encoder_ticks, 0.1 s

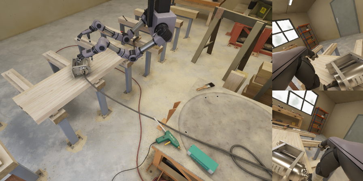R joints 48 -9 81 4 -72 8, 739 -148 363, 30 28 -91, 95 0 31, 96, tips 15 -13 123, 26 106 124, 5 106 125, -16 107 122, -40 102 103. L joints 46 -10 84 -3 -72 9, 731 162 363, 35 -22 -91, -94 -7 -34, 96, tips 15 12 123, 26 -104 125, 5 -106 126, -16 -106 122, -40 -102 103. Torso joints 206. Base. Camera 545 1362 1153, -15 -67 -73, -97 22 0
2596,1945,2965,2096,1224,2135,96,15,-13,123,26,106,124,5,106,125,-16,107,122,-40,102,103,2568,1930,3003,2018,1234,2153,96,15,12,123,26,-104,125,5,-106,126,-16,-106,122,-40,-102,103,206,0,0,2048

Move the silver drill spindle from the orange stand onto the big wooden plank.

2593,1943,2967,2094,1224,2135,96,14,-13,123,26,107,124,5,106,125,-16,107,122,-39,101,104,2567,1930,3003,2018,1234,2152,96,16,12,123,26,-106,125,5,-107,125,-16,-106,122,-40,-102,104,206,0,0,2048
